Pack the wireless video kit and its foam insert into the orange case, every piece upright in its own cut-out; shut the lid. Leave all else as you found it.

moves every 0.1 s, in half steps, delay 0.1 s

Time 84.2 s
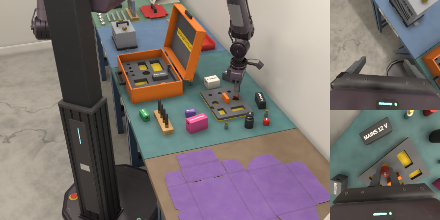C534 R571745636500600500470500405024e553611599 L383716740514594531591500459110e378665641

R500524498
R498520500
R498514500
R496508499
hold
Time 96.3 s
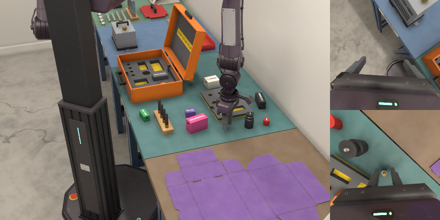C534 R556752588500600500451500413032e551606591 L383716740514594531591500459110e377665641

R498498500500500498468
hold
hold
hold
hold
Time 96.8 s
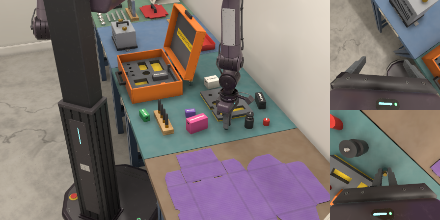C534 R556752588501600500451501413014e551606591 L383716740514594531591500459110e377665641

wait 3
R496478501
R492460506
R479454528
R465460553
R453474575
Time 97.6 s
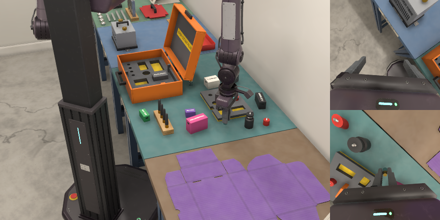C534 R553744593501600500451501413014e551598590 L383716740514594531591500459110e377665641

R450488589
R460496597
R478498602
R498498602
R514498602
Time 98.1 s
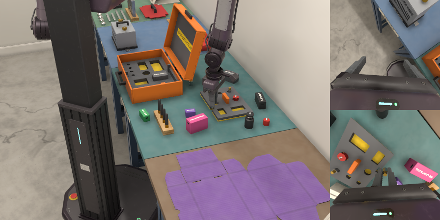C534 R544742618501600500451501413014e552602592 L383716740514594531591500459110e377665641

R529498600
R537500595e507538539
R536500583e507534541
R531500569500500500500e503530532
R519504542
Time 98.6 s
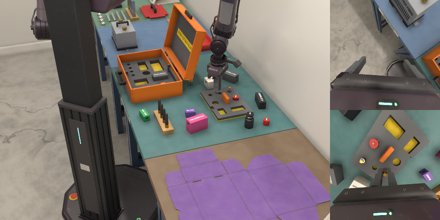C534 R553742644500600500451500413014e553612601 L383716740514594531591500459110e377665641

R508508525
R502506511
R500500502
hold
hold
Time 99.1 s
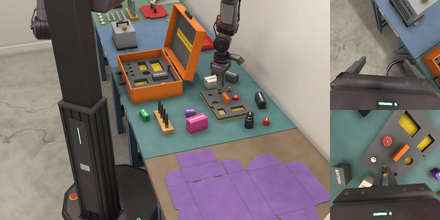C534 R555743649500600500451500413014e553614603 L383716740514594531591500459110e377665641

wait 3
R500508498
R501516496
R501522496
R500526498
R499524498
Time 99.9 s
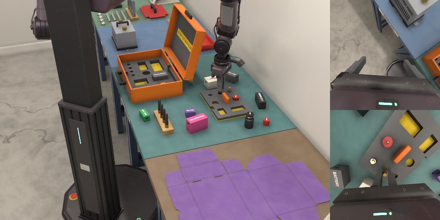C534 R556747648500600500451500413014e552616604 L383716740514594531591500459110e377665641

R499516498
R496506499
hold
hold
R498502500500500500511
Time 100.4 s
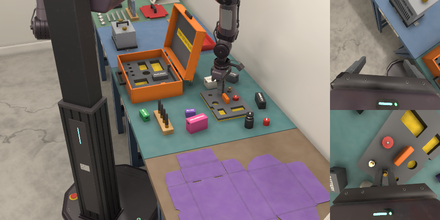C534 R556750648500600500451500413014e552619605 L383716740514594531591500459110e377665641

hold
hold
hold
hold
hold
hold
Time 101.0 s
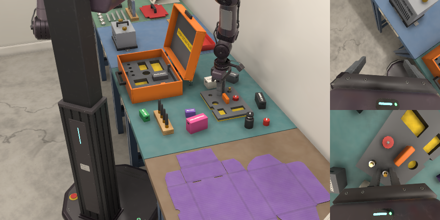C534 R556751648500600500451500413025e552619606 L383716740514594531591500459110e377665641

hold
R496480499500500500517
R499462498
R507450489
R516448477
R534466453
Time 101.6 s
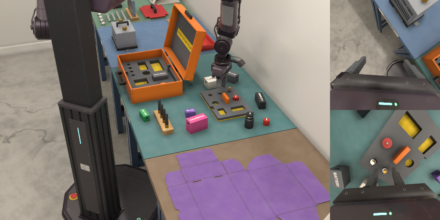C534 R557744647500600500451500413042e553614602 L383716740514594531591500459110e377665641

R550490430
R557504419
R559506419
R560504422
R558504421
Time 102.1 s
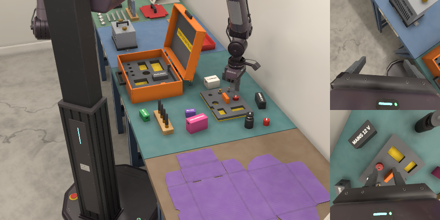C534 R570741630500600500451500413042e553606596 L383716740514594531591500459110e377665641

R559504419
R558504421
R556504421
R553504424
R548502436
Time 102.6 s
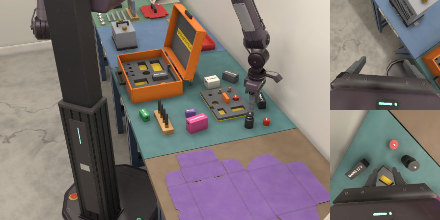C534 R588743606500600500451500413042e552607595 L383716740514594531591500459110e377665641

R537502447
R525500463
R516498475
R507498489
hold
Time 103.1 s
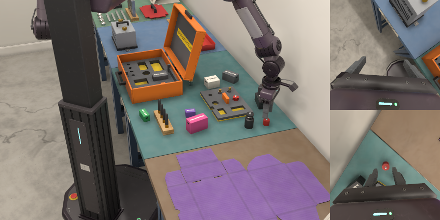C534 R597744595500600500451500413042e551611595 L383716740514594531591500459110e377665641

hold
R497504495
R500512492
R499524494
R497532497
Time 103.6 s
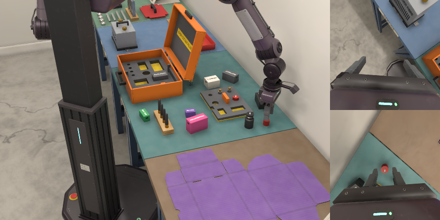C534 R597747594500600500451500413042e551615596 L383716740514594531591500459110e377665641

R498528500
R498518501
R498508500
hold
hold
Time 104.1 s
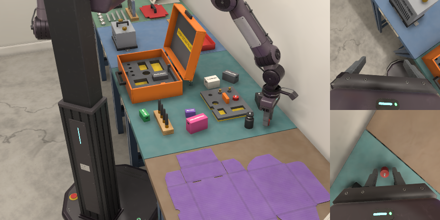C534 R597752594500600500451500413042e549620598 L383716740514594531591500459110e377665641

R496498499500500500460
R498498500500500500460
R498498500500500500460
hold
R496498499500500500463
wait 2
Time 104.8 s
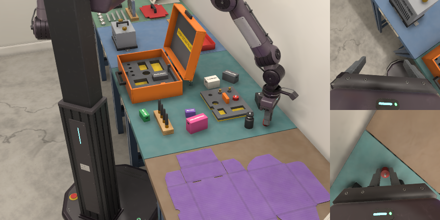C534 R597752594500600500451500413024e549621598 L383716740514594531591500459110e377665641

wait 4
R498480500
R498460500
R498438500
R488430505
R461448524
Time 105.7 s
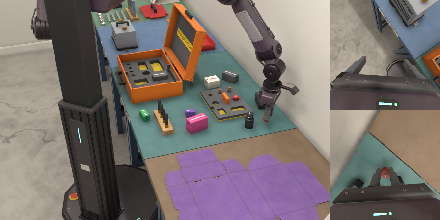C534 R597744594500600500451500413025e551612595 L383716740514594531591500459110e377665641

R431476547
R418492558
R416496558
R416500558
R416500558
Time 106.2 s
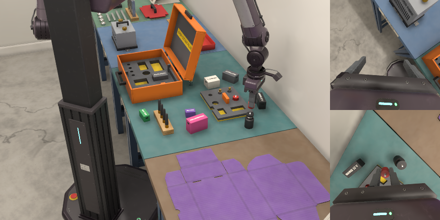C534 R581737606500600500451500413024e552599591 L383716740514594531591500459110e377665641

R416500558
R416500558
R418500558
R423502554
R436510544
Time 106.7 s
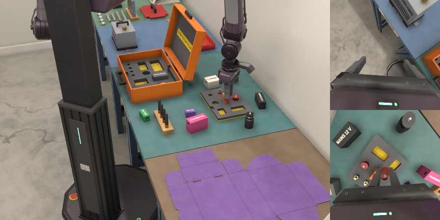C534 R556738624500600500451500413024e552600592 L383716740514594531591500459110e377665641

R454520530
R476526515
R491524502
R499514498
hold
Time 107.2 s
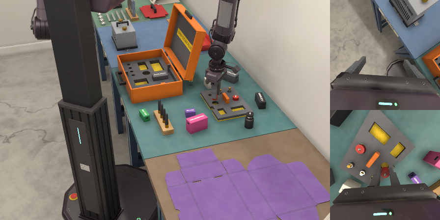C534 R548743629500600500451500413024e552607594 L383716740514594531591500459110e377665641

hold
hold
hold
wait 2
R504504499
R509508498
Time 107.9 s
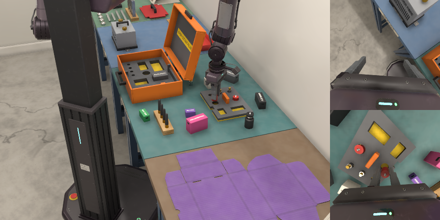C534 R549744629500600500451500413024e552607595 L383716740514594531591500459110e377665641

R504514499
R499518498
R497518497
R498518500
R496516501
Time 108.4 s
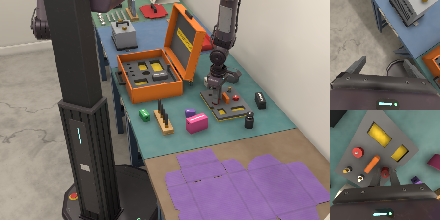C534 R550749629500600500451500413024e551611596 L383716740514594531591500459110e377665641

R498510500
hold
hold
R498502500500500498511
hold
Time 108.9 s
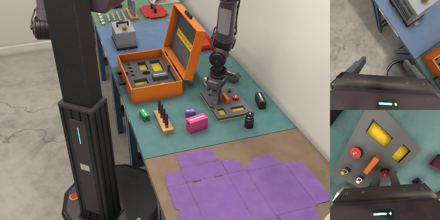C534 R550750629500600500451500413024e551613596 L383716740514594531591500459110e377665641

R499502498500500500500
hold
hold
hold
hold
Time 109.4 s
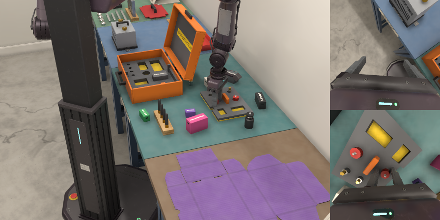C534 R550751629500600500451500413035e551613596 L383716740514594531591500459110e377665641

hold
R496478499
R492462498
R469458492
R440462484500500500493
R417468476
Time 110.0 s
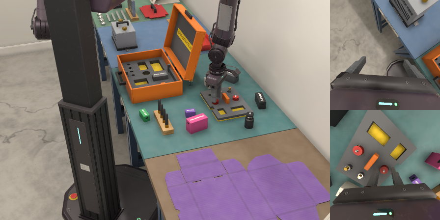C534 R547745628500600500451500413035e552607594 L383716740514594531591500459110e377665641

R406474471
R400478470
R398478471
R400478472
R400478470
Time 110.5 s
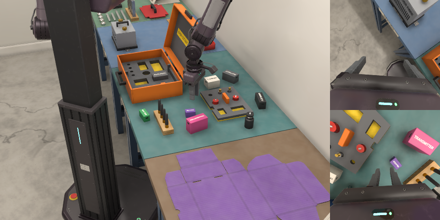C534 R522737621500600500451500413028e551603592 L383716740514594531591500459110e377665641

R400480470
R404480473
R417482476
R431484479
R450488484
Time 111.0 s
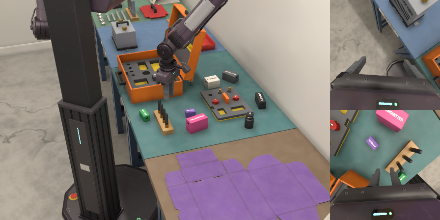C534 R495732613500600500451500413028e550610590 L383716740514594531591500459110e377665641

R467492490
R483496494
hold
hold
hold
hold
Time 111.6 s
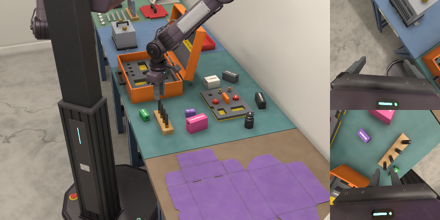C534 R489730611500600500451500413028e549612590 L383716740514594531591500459110e377665641

R498500500
R498502500
hold
hold
hold
R498498500
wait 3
R496508501
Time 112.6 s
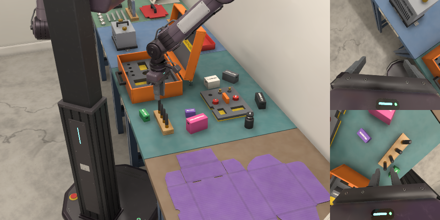C534 R489730612500600500451500413028e549612590 L383716740514594531591500459110e377665641

R496516501
R496528501
R498538500
R498542500
R498540500
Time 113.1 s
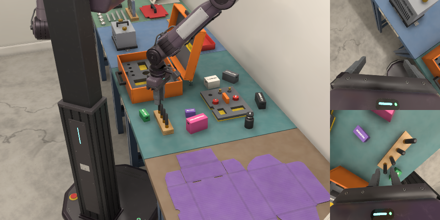C534 R489738612500600500451500413028e548617590 L383716740514594531591500459110e377665641

R496534499
R499526498
R499512498
hold
hold
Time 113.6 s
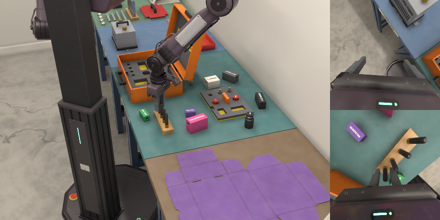C534 R489745612500600500451500413028e545623591 L383716740514594531591500459110e377665641

R498500500500500500472
hold
hold
hold
hold
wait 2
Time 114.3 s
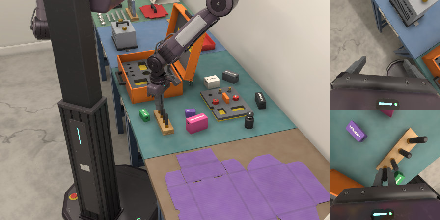C534 R489745612500600500451500413012e545623591 L383716740514594531591500459110e377665641

hold
R499480498
R498458500
R493442513
R485432527
R473436553
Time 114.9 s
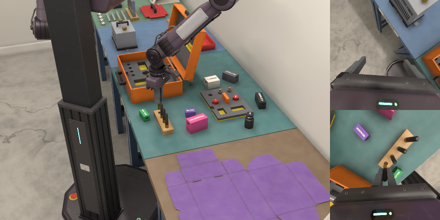C534 R488735614500600500451500413012e547618590 L383716740514594531591500459110e377665641

R465450576e503518521
R461468583e496548532
R462480581
R462488581
R464494582
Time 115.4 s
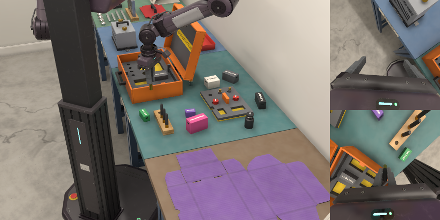C534 R479725635500600500451500413012e547625596 L383716740514594531591500459110e378665641

R462496581
R459496585e430602578
R459494583e451568616
R467496568e488520637
R476498556e503490630
